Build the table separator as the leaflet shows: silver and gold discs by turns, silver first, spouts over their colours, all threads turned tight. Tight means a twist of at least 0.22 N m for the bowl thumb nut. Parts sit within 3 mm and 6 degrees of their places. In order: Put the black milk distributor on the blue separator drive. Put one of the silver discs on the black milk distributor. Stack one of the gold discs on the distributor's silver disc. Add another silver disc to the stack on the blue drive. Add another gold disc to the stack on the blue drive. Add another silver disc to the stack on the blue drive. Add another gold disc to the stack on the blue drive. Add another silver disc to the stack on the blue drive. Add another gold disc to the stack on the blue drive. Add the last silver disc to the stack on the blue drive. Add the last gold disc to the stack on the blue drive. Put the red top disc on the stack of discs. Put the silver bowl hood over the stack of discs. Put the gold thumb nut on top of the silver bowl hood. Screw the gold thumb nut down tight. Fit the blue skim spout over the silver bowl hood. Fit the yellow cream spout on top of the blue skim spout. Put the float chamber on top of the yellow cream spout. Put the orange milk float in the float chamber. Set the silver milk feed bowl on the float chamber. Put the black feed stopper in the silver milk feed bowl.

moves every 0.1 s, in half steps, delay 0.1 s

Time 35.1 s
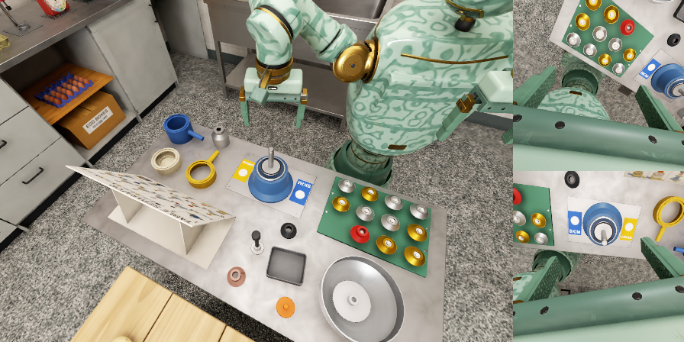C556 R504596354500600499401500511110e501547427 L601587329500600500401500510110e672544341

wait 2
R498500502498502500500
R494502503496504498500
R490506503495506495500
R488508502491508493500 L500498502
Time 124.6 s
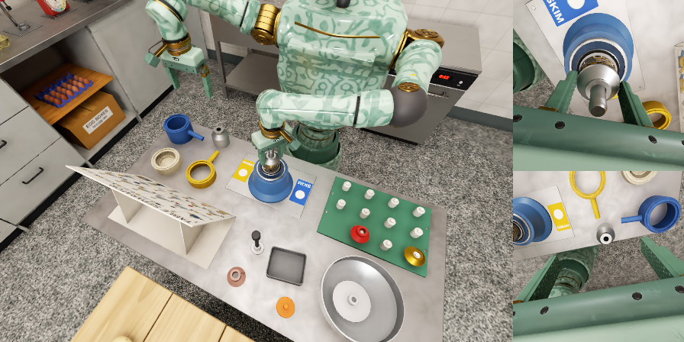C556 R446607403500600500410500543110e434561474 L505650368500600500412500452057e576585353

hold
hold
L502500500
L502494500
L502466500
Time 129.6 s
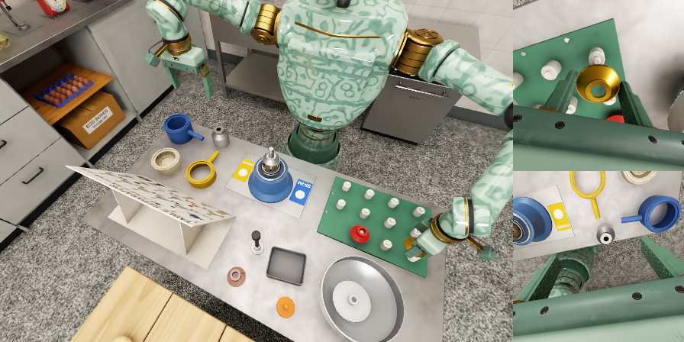C556 R446607403500600500410500543110e434561474 L604669302500600500418500443057e652594352

L418460556
L416462556
L416462556
L418464556
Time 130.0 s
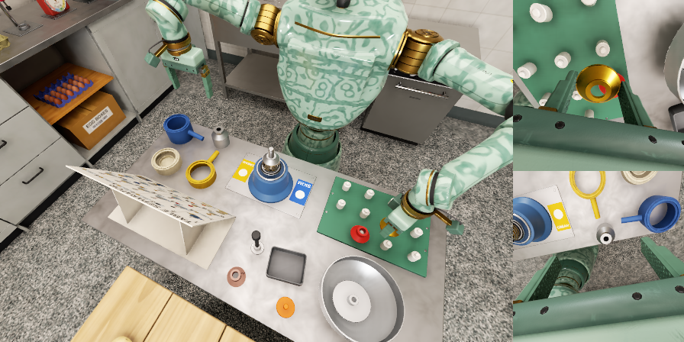C556 R446607403500600500410500543110e434561474 L586661314500600500418500443057e648590350

L420464557
L418462556
L416462556
L418462556
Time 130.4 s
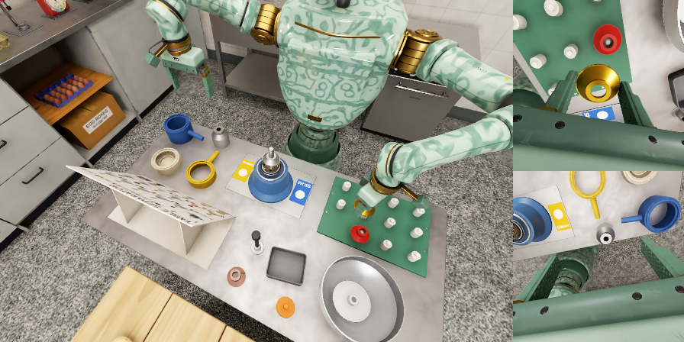C556 R446607403500600500410500543110e434561474 L568653326500600500418500443057e638586347

L418464556
L418464556
L419462554
L419462554
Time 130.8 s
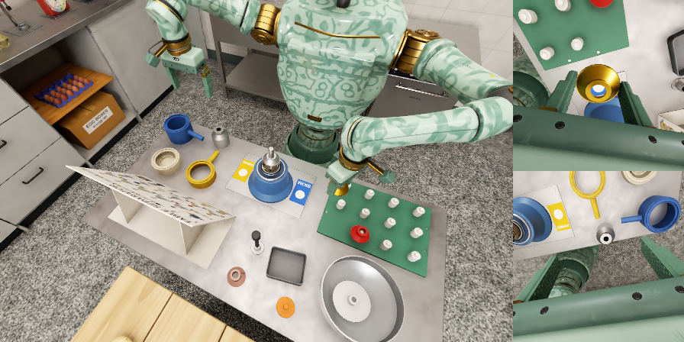C556 R446607403500600500410500543110e434561474 L550645338500600500418500443057e624582344

L419462554
L418464556
L418466556
L418470558
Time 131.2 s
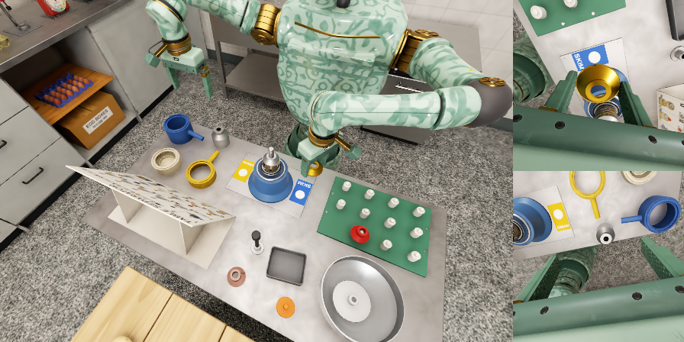C556 R446607403500600500410500543110e434561474 L532637350501600500418500443057e606578345

L416478558
L414488558
L421498555
L432504546
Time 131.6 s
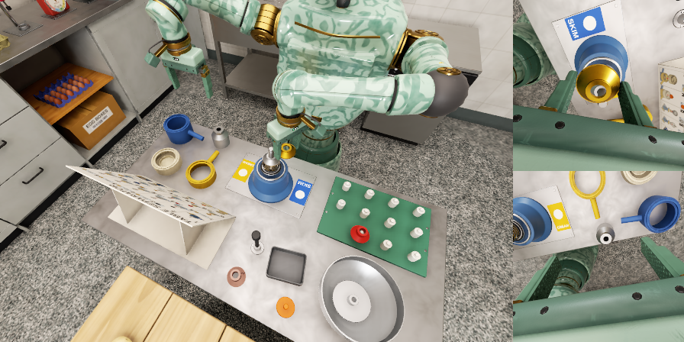C556 R446607403500600500410500543110e434561474 L516633361501600500418501443057e587575350

L454506532
L480502514
hold
hold
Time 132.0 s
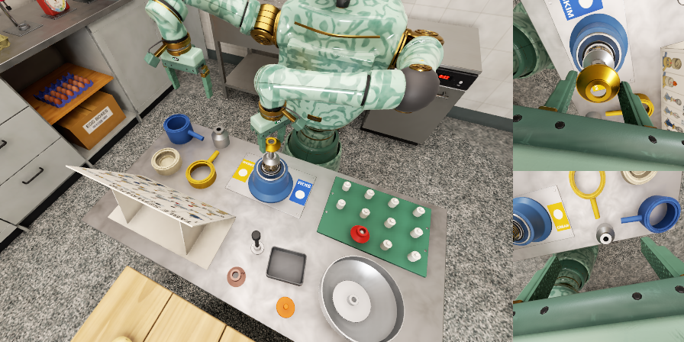C556 R446607403500600500410500543110e434561474 L505634368500600500418500443057e576576355

L502500500
L502512500
L502532500
L500538500
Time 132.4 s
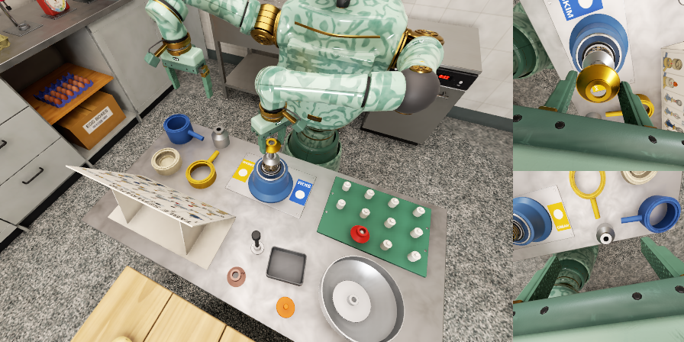C556 R446607403500600500410500543110e434561474 L505635368500600500418500443057e577576355

L500530500
L500524502
L502526502
L502532500
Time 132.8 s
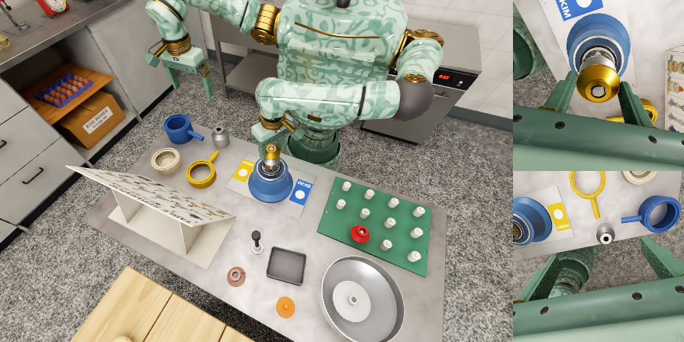C556 R446607403500600500410500543110e434561474 L505643368500600500418500443057e576581354

L500536500
L500528500
L500512500
hold
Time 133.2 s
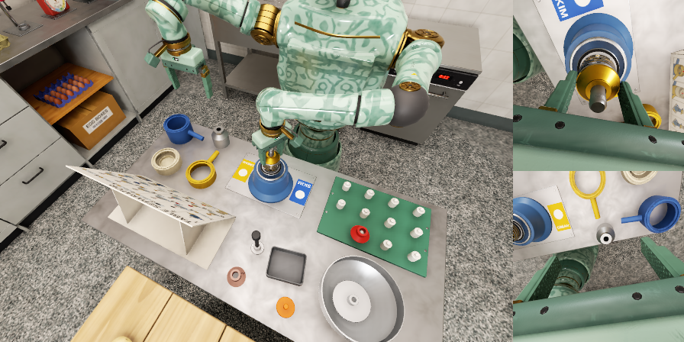C556 R446607403500600500410500543110e434561474 L505649368500600500418500443057e576585353

hold
L502498502500500500516
hold
hold
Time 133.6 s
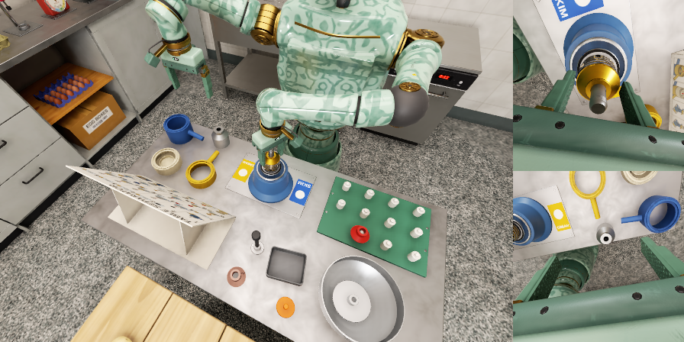C556 R446607403500600500410500543110e434561474 L505649368500600500418500443073e576585353

hold
L500494500
L500466500
L502432500
L513412494
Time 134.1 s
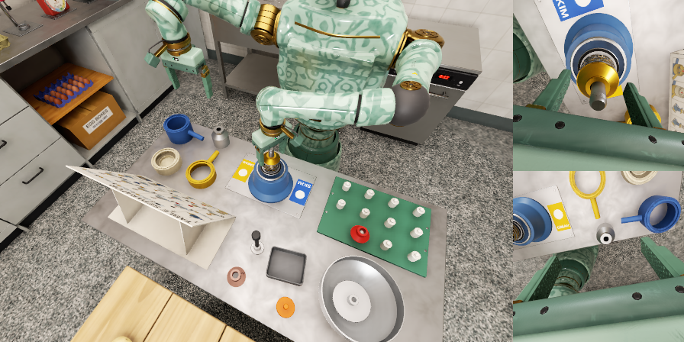C556 R446607403500600500410500543110e434561474 L505646368500600500418500443073e576583354

L526414483
L551450462
L574488443
L585516434
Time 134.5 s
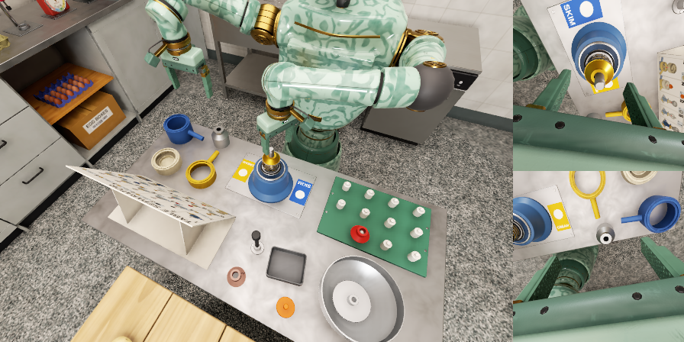C556 R446607403500600500410500543110e434561474 L511631364500600500418500443073e583573352

L585528436
L582540438
L580548442
L580552442
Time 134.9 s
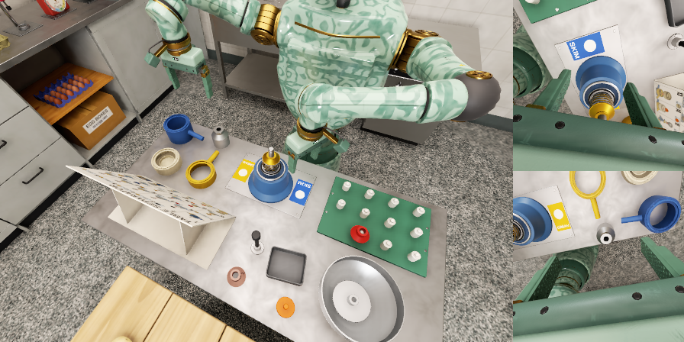C556 R446607403500600500410500543110e434561474 L529636349499600500418500443073e602576346

L576552443
L576552443
L576554443
L576552443
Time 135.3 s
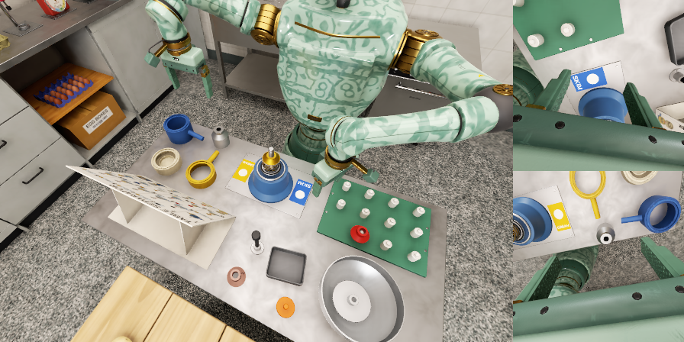C556 R446607403500600500410500543110e434561474 L546648337500600500418500443073e618582344

L575552445
L578554443
L574554443
L567560450
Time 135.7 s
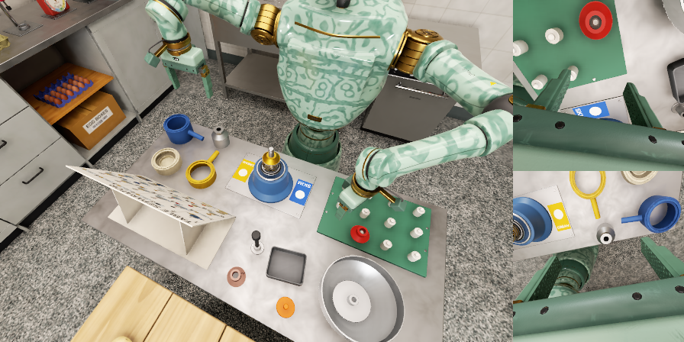C556 R446607403500600500410500543110e434561474 L563660324500600501418500443073e630588345

L554566458
L531564476
L513554494
L502530502
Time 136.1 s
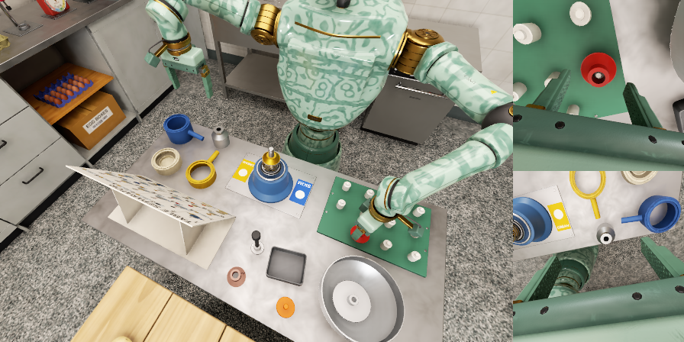C556 R446607403500600500410500543110e434561474 L574674315500600501418500443073e635595346

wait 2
L500498500
hold
L500500500500500500460
L500500502500500500460
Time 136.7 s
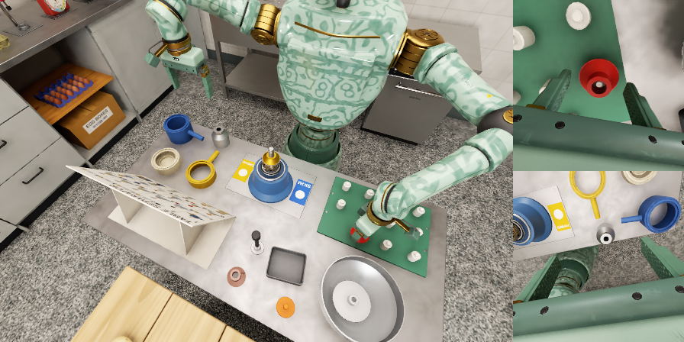C556 R446607403500600500410500543110e434561474 L575678315500600500418500443073e635597346

L500498502500500500460
L500498500500500500460
L500498500500500500467
hold
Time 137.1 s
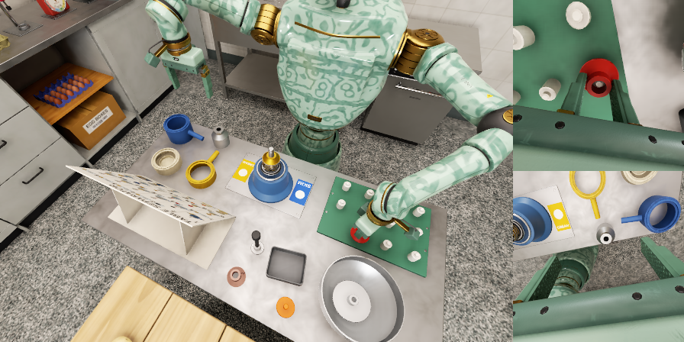C556 R446607403500600500410500543110e434561474 L574678315500600500418500443033e635597346

hold
hold
L498484502
L493454505
L479436520
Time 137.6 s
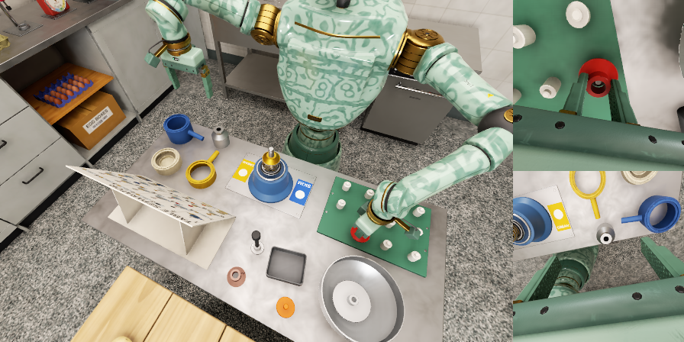C556 R446607403500600500410500543110e434561474 L574677315500600500418500443030e635596346

L455436537
L437440549
L431444554
L431446556
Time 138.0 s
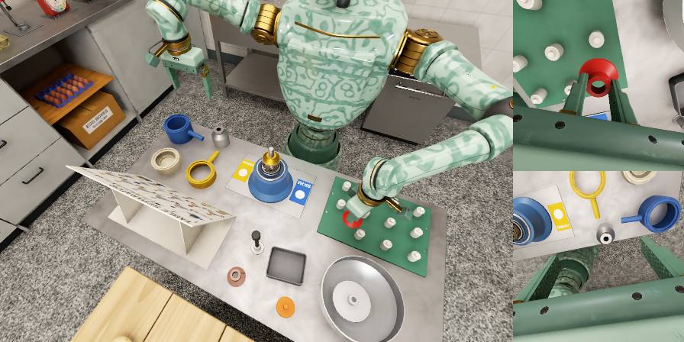C556 R446607403500600500410500543110e434561474 L566663322500600500418500443030e632590345

L431446554
L433446554
L433448554
L431448554
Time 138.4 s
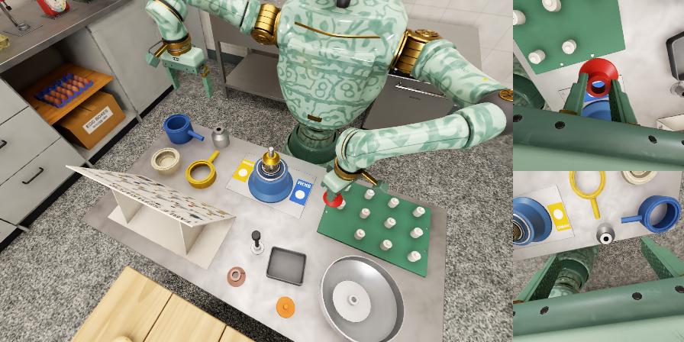C556 R446607403500600500410500543110e434561474 L549650335500600500418500443030e621584344

L431446554
L431446554
L431448554
L431450554
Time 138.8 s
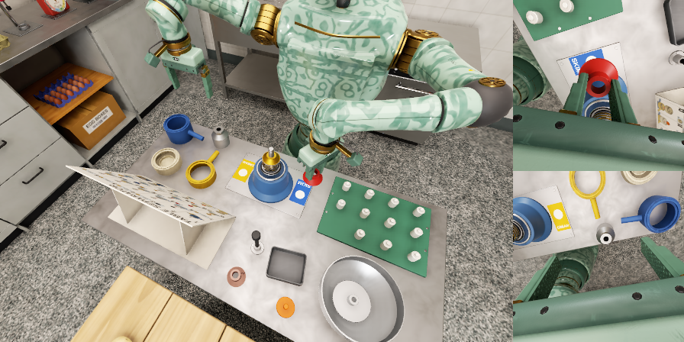C556 R446607403500600500410500543110e434561474 L533639347500600500418500443030e607578345

L431452556
L426460557
L424474559
L428486558
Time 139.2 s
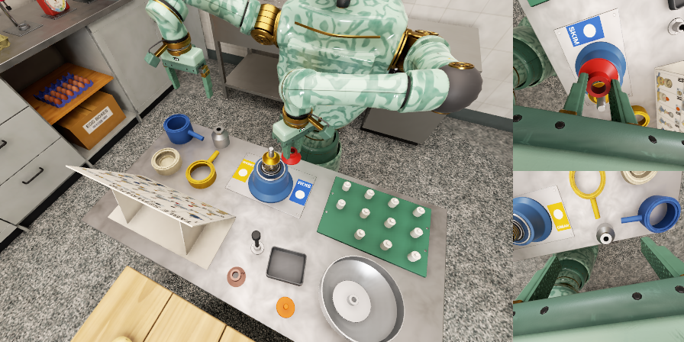C556 R446607403500600500410500543110e434561474 L519630357501600500418501443030e591572350

L437496549
L458502533e460512517
L482502516
hold
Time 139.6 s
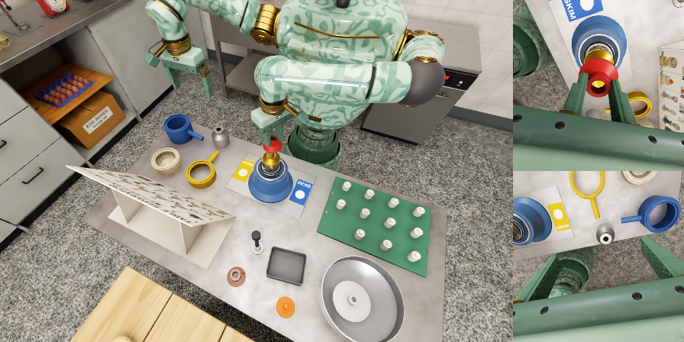C556 R446607403500600500410500543110e434561474 L505629368500600500418500443030e577572355

hold
hold
L498520500
L498540502
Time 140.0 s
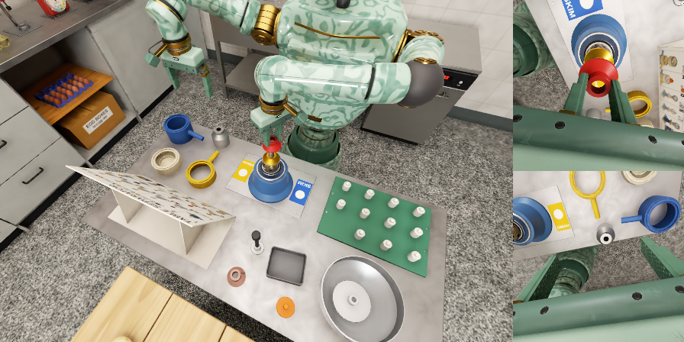C556 R446607403500600500410500543110e434561474 L505629368500600500418500443030e577573355

L500538502
L500526500
L500522500
L502526502
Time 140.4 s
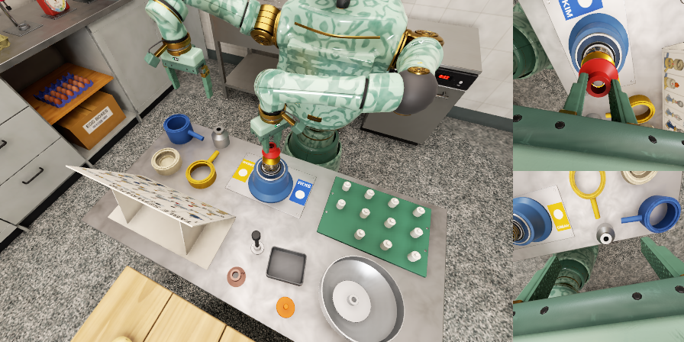C556 R446607403500600500410500543110e434561474 L505637368500600500418500443030e576577355

L502530500
L500532500
L500520500
hold
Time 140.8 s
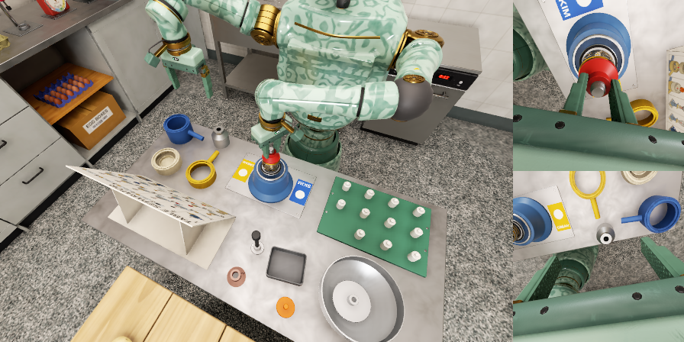C556 R446607403500600500410500543110e434561474 L505644368500600500418500443030e576581354

hold
R500500500500500500480 L502498500500500500540
L500498502500500500540
R502498502 L500500502500500500540
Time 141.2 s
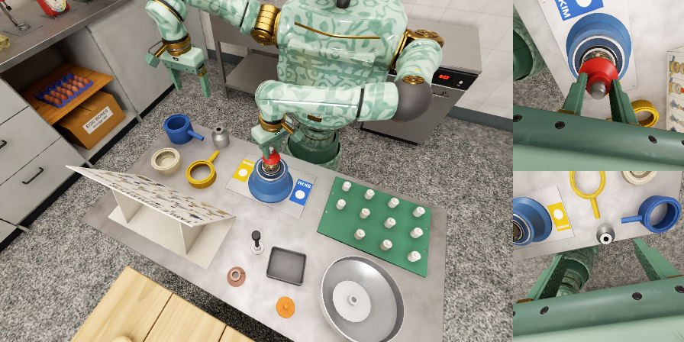C556 R446607403500600500410500543090e434561474 L505644368500600500418500443047e576581354

R502498502 L500500500500500500511
R502504502 L502494500
R505528511500502500500e489524507 L502466500
R509554521500504500500e478554515 L504440499
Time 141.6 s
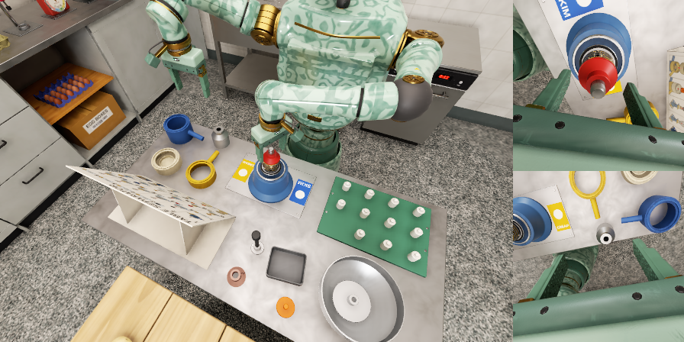C556 R446608403500600500410500543090e434562474 L505644368500600500418500443073e576581354

R510576532500504500500e477566523 L525432493
R510588535500506500500 L552438484
R514590534500506500500 L576456475
R516592534500506500500 L592474471
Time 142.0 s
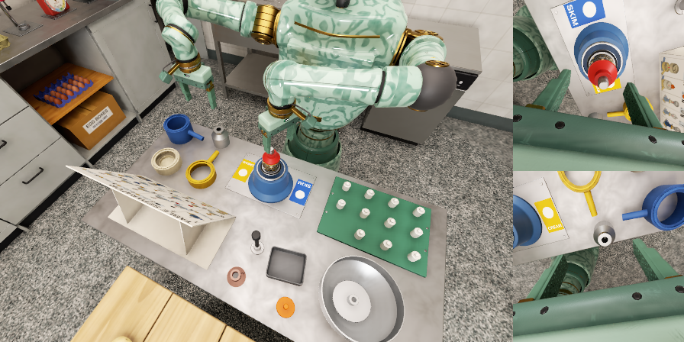C556 R448626410500600500412500547090e430574479 L513629365500600500418500443073e582573353

R514592534500506500500 L597482470
R512592536500506500500 L599482470
R512592536498506500500 L599484470
R512588534498504500500 L599484468
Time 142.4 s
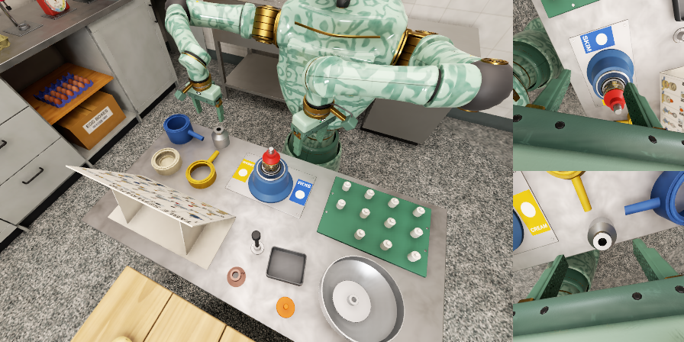C556 R451647417500600500414500551090e428584485 L533625359499600500418500443073e602569348

R511578526500502500500 L599484468
R506562517 L599484468
R503534508 L597486470
L599484470498500498500
